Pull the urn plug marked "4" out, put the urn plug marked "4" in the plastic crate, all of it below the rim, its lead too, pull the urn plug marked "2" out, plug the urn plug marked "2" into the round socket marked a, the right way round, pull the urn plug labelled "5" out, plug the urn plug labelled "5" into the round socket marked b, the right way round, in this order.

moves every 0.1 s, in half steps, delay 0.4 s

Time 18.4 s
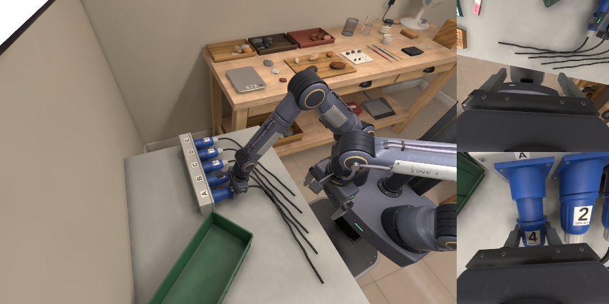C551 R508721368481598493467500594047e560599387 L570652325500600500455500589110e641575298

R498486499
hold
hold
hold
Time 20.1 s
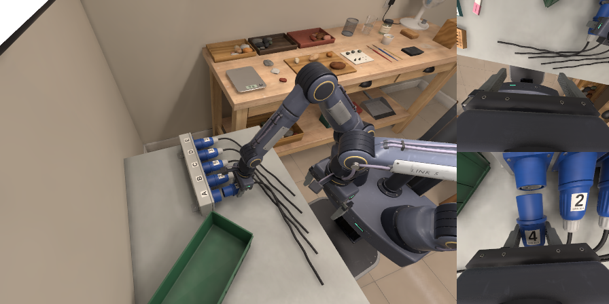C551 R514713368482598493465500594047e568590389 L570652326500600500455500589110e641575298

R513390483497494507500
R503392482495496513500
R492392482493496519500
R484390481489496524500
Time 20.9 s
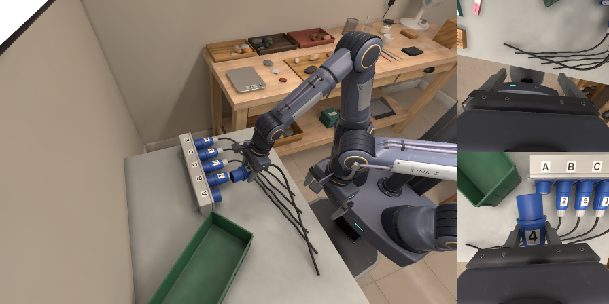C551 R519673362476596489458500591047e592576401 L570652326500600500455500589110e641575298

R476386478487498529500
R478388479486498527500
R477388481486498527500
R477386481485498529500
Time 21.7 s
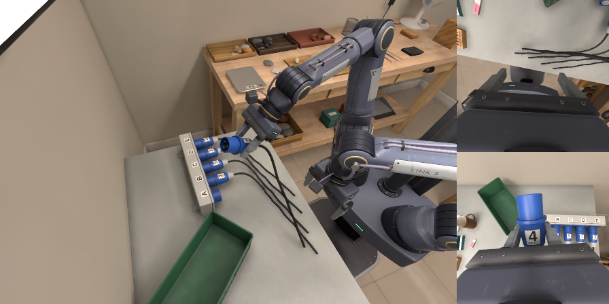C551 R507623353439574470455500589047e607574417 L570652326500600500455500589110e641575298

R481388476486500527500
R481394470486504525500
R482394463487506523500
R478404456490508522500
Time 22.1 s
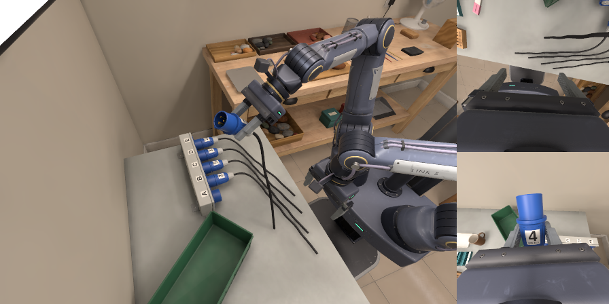C551 R503602349428558463454500589047e607574419 L570652326500600500455500589110e641575298

R471414451490510522500
R460432447490510520500
R447446446490510522500
R432462447491506524500
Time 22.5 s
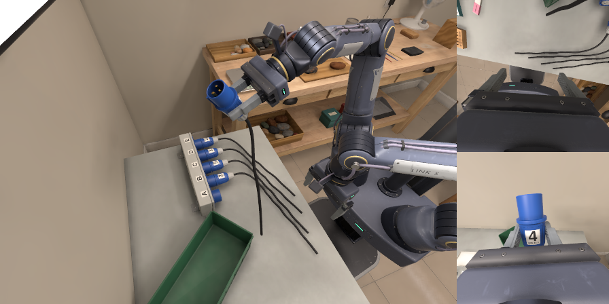C551 R498580343418541460456500590047e606574415 L570652326500600500455500589110e641575298

R421472449490502526500
R410482454490500528500
R409490458488498527500
R416492462488498526500
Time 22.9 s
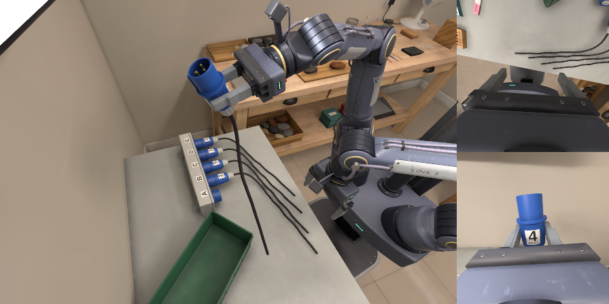C551 R489565333411526463462500593047e600573401 L570652326500600500455500589110e641575298

R426494468490498522500
R445494475493498519500
R463494484495500513500
R479494492497500507500
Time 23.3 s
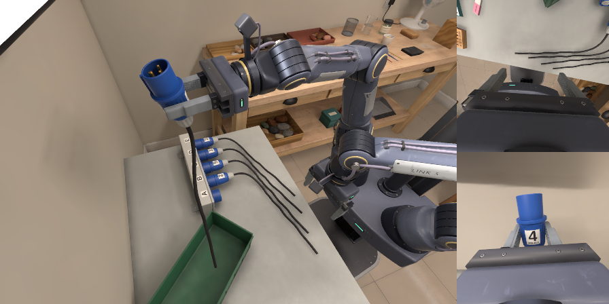C551 R468561321407504462462500593047e585580383 L570652326500600500455500589110e641575298

R493496497
R500496500499500502500
R503498499
hold
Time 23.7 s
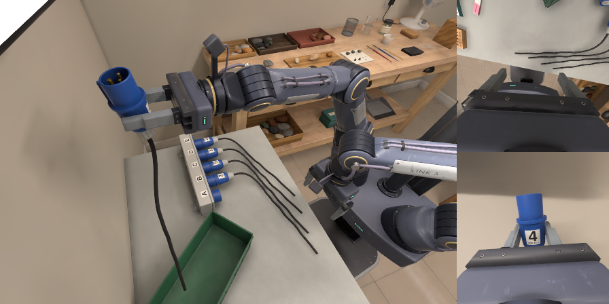C551 R458561316408492462462500592047e577586377 L570652326500600500455500589110e641575298

hold
hold
hold
hold
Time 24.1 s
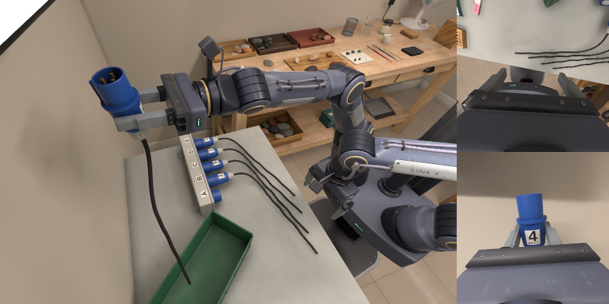C551 R456560316408491462462500592047e576587376 L571652326500600500455500589110e641575298

R506498502
hold
hold
hold
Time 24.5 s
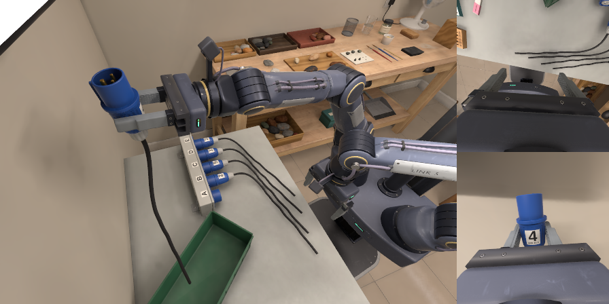C551 R456560316408491462462500592047e576587376 L570652326500600500455500589110e641575298

hold
hold
hold
hold
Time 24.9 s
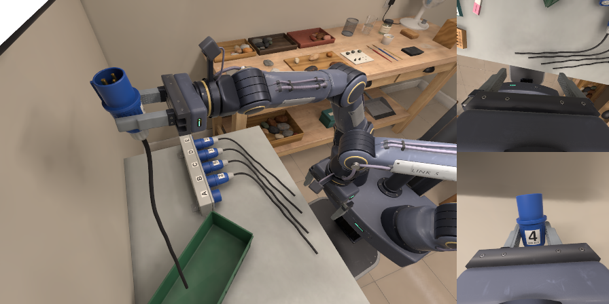C551 R457560316408491462462500592047e576587376 L570652326500600500455500589110e641575298

hold
hold
hold
hold
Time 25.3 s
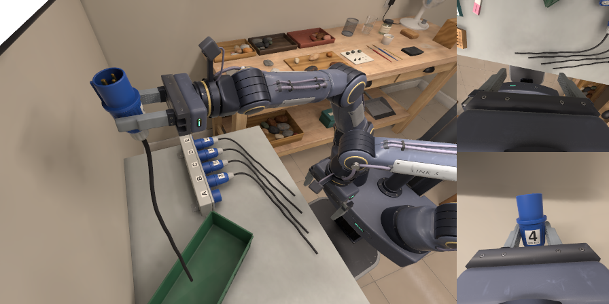C551 R457560316408491462462500592047e576587376 L570652326500600500455500589110e641575298

hold
hold
hold
Re490504509
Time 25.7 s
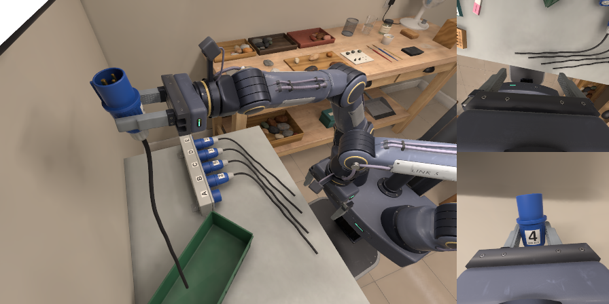C551 R456560316408491462462500592047e576587376 L570652326500600500455500589110e641575298

hold
R502498501e489504511
R501504496e493504502
R498516493500504500500e497506486
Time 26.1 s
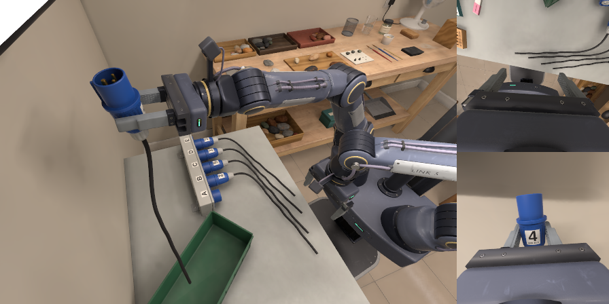C551 R457560316408491462462500592047e576587377 L570652326500600500455500589110e641575298

R493532485501508498500
R487548478503512499500
R481564471503514499500
R478578466503516497500
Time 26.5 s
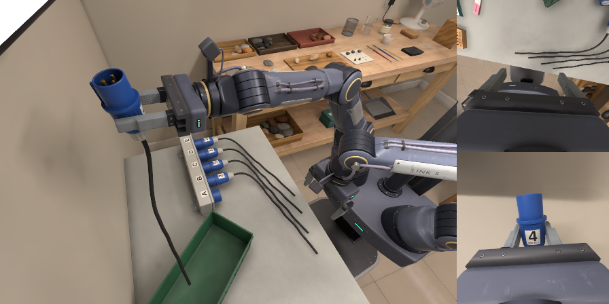C551 R456561316408491462462500592047e575587377 L570652326500600500455500589110e641575298

R477586464505518498500
R479592464506518496500
R487590465507514494500
R495592473509506488500
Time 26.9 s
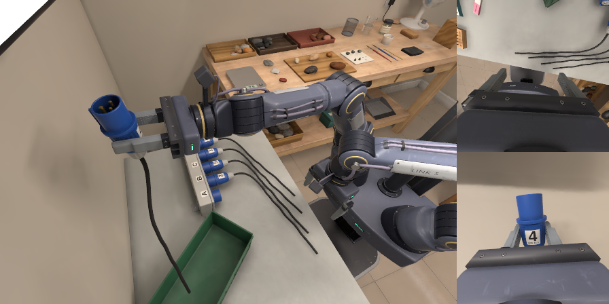C551 R453571311405492469469499595047e575590368 L570652326500600500455500589110e641575298

R505594474510498485500 L502498501
R515594478511492481500
R525594479513486477500
R530588483515482476500
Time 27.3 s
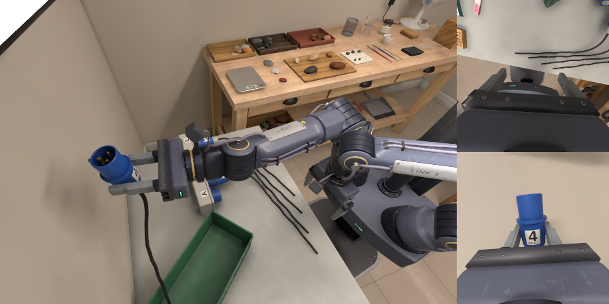C551 R448590304402497480480496598047e574600354 L570652325500600500455500589110e641575298

R533588487516480474500
R535592485516478474500
R535588485518478475500
R535588485520478475500
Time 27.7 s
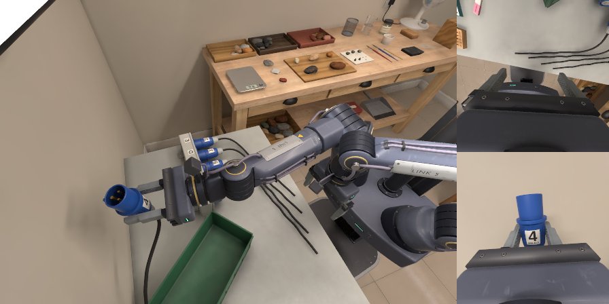C551 R450611298404512476475490596047e574601353 L570652325500600500455500589110e641575298

R535588487519480477500
R536590490517480477500
R538590491518478475500
R537590492520478475500
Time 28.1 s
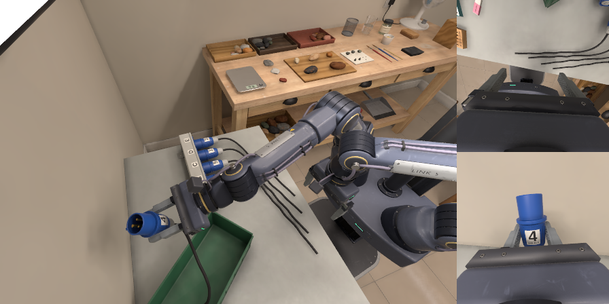C551 R457630295412533465458485589047e571598362 L570652325500600500455500589110e641575298

R536590494522480476500
R538594495522480476500
R537590499520482475500
R539594499522482476500
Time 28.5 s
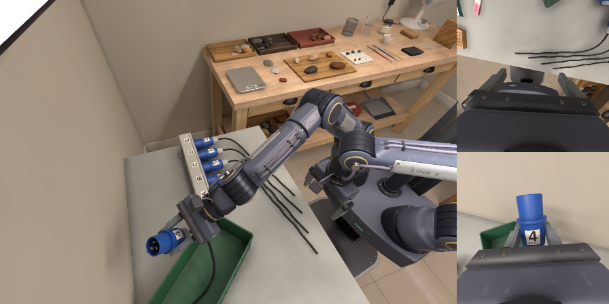C551 R464650293426553458442482579047e563601369 L570652325500600500455500589110e641575298

R536590501521482478500
R538592501524482477500
R536588501521482478500
R535586502520482480500
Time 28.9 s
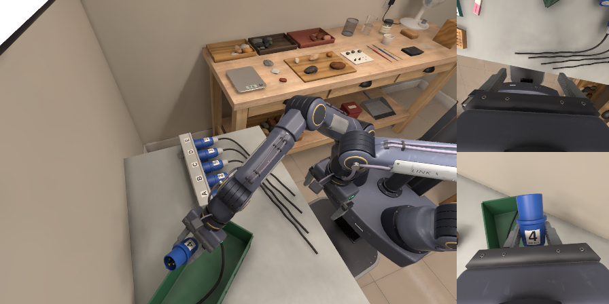C551 R471670292443571459428482567047e556608372 L570652325500600500455500589110e641575298

R532580506520482482500
R530576505517482483500e483560483
R526568505514484484500e485560484
R522564508512482485500
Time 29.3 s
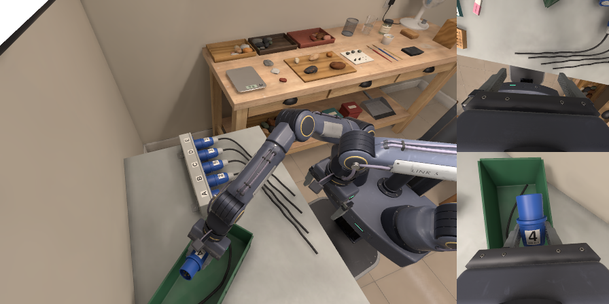C551 R480692292463587466416485552047e551621368 L570652325500600500455500589110e641575298

R520558510509482488500
R517554511506482489500
R515548510504484489500
R514544509503486491500
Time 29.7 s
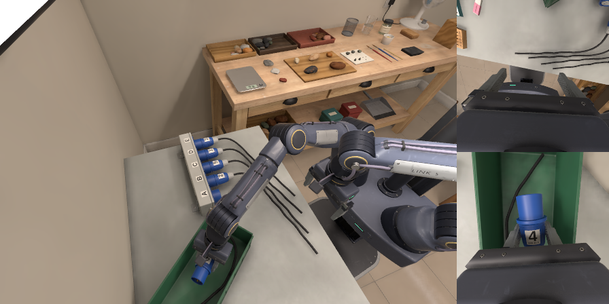C551 R485706293477593473409490541047e548630365 L570652325500600500455500589110e641575298

R512536507505488493500
R511526504504490495500
R507516503503494497500
R505510504501496498500
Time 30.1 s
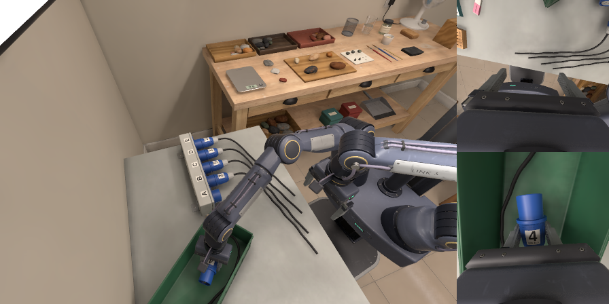C551 R488718294489596475404496529047e546639364 L570652325500600500455500589110e641575298

hold
hold
hold
R502500501502500501515
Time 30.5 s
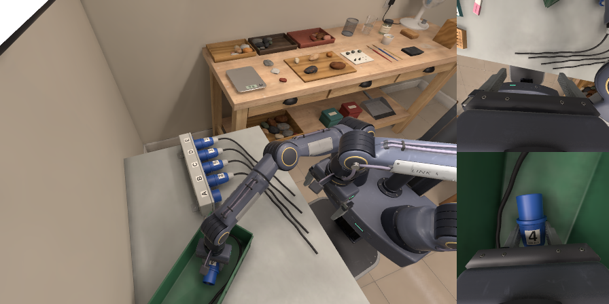C551 R490725296495597478402500522047e546646362 L570652325500600500455500589110e641575298

hold
R504500501500500500500
hold
hold
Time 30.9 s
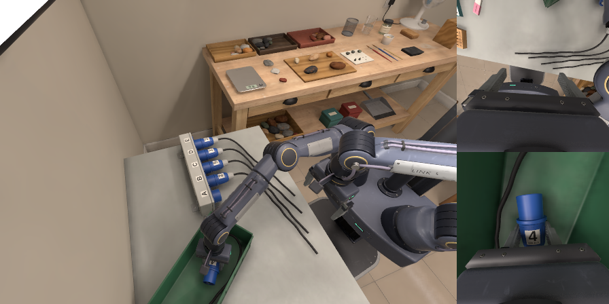C551 R490725296495597477402500521047e546646362 L570652325500600500455500589110e641575298

hold
hold
hold
hold
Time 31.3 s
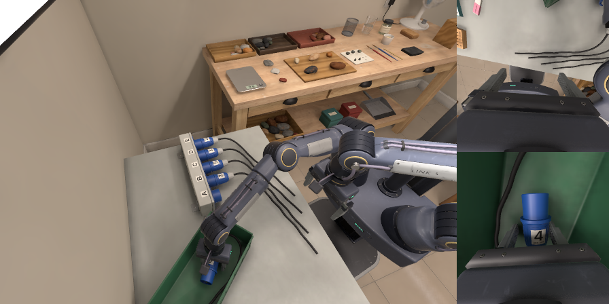C551 R490726296495597477402500521062e546646362 L570652325500600500455500589110e641575298

R502484501
R502470501
R503446499
R502424501
R502406505500502500500
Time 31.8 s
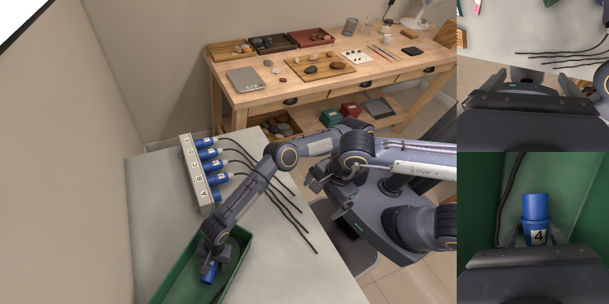C551 R490725296495597478402500521062e546645362 L570652325500600500455500589110e641575298

R503402514501504498500
R503408531503510499500
R505420551503518497500
R506436575506526496500
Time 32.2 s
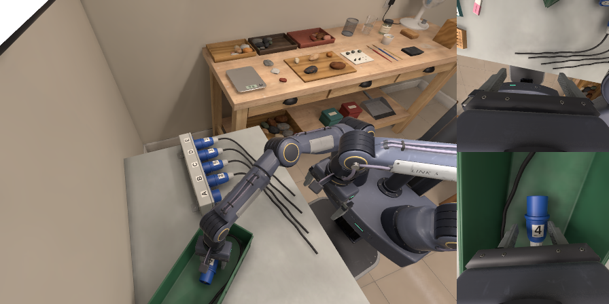C551 R490715296495597477402500521062e546639363 L570652325500600500455500589110e641575298

R507446595507532494500
R509464602507534494500e508444576
R510476606507536494500
R509490608507536494500
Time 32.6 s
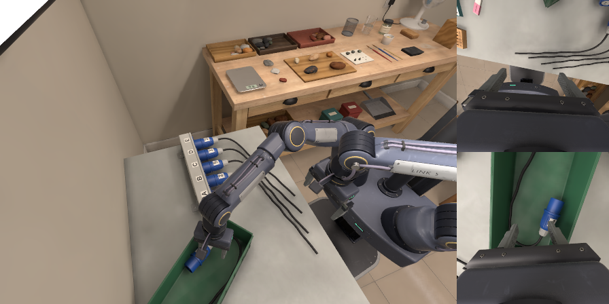C551 R490695304495598480405501531062e548622373 L570652325500600500455500589110e641575298

R510500610507536494500
R509508614507538494500
R509510612507536494500
R510512610507536494500
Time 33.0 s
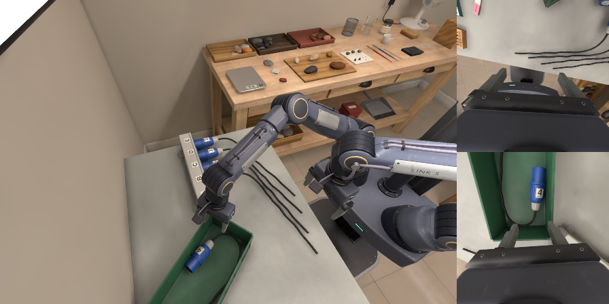C551 R492688326494599486416503554062e551610388 L570652326500600500455500589110e641574298

R511512613509536493500
R511512613509536493500
R511512609507536494500
R509518597506532496500
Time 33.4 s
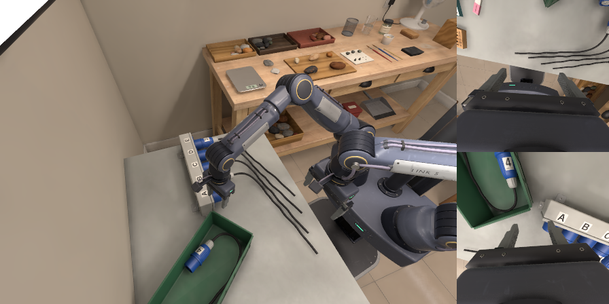C551 R493690349495600491434503575062e555603400 L570652326500600500455500589110e641574298

R508530582506526496500
R507546556503518497500
R505558532503510499500e482526513
R503568514
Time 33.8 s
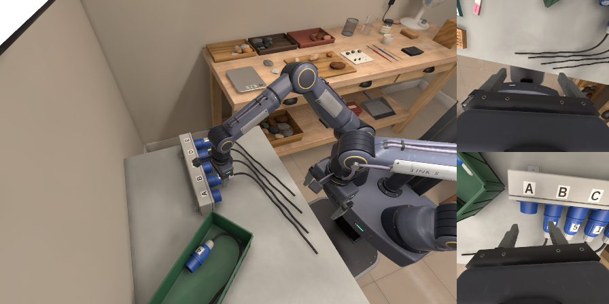C551 R495693370498600497453502588062e558600407 L570652326500600500455500589110e641574298

R501570503
R503568499500500500500
R502558501
R502540501
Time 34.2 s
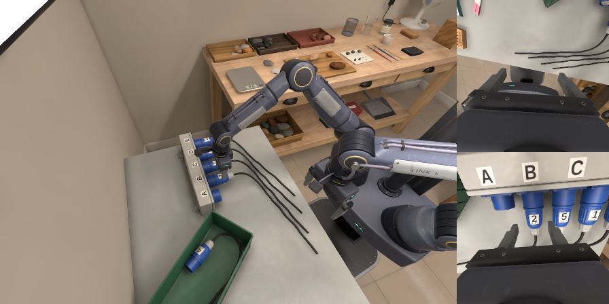C551 R496704384500600500466500594062e556605411 L570652326500600500455500589110e641575298

R503522499
R503508499
hold
hold
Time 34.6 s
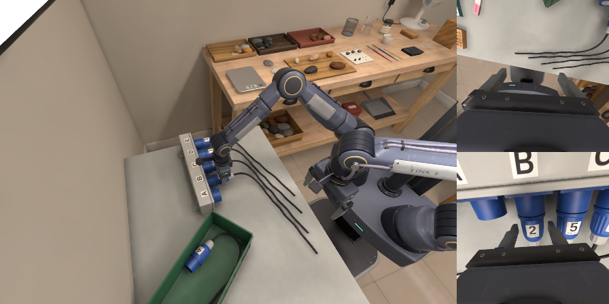C551 R496718384500600500466500594062e551611410 L570652326500600500455500589110e641575298

R501498498500500500470
hold
R503498499
hold
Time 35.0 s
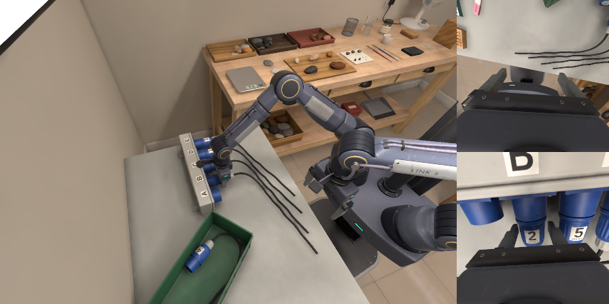C551 R496720384500600500466500594062e551612410 L570652326500600500455500589110e641575298

hold
hold
hold
hold
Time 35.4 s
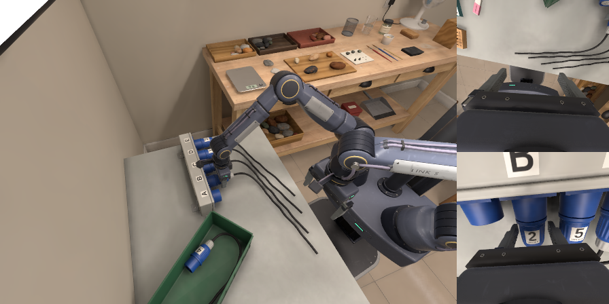C551 R496720384500600500466500594049e551612410 L570652326500600500455500589110e641575298

hold
R507486503
R515480506
R522500508
R530518511
R524502509
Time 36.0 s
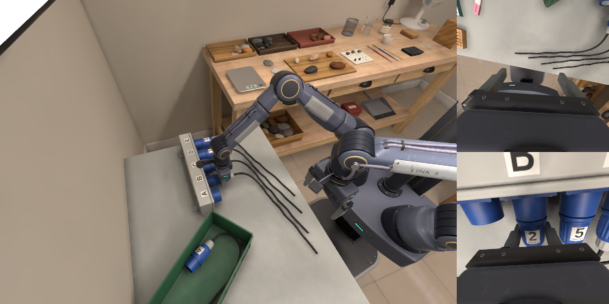C551 R496720384500600500466500594047e551612410 L570652326500600500455500589110e641575298

R517480506
R521498508
R526518510
R521502508
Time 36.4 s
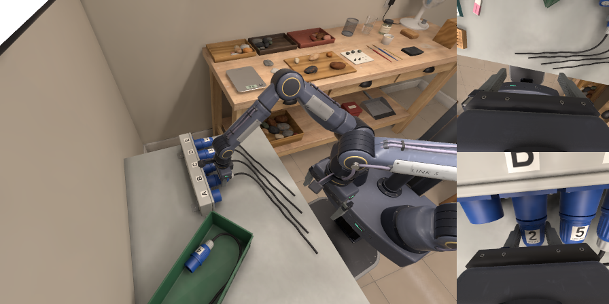C551 R496720384497600499466500594047e552610411 L570652326500600500455500589110e642574297

R515480506
R521498508
R526520510
R521502508
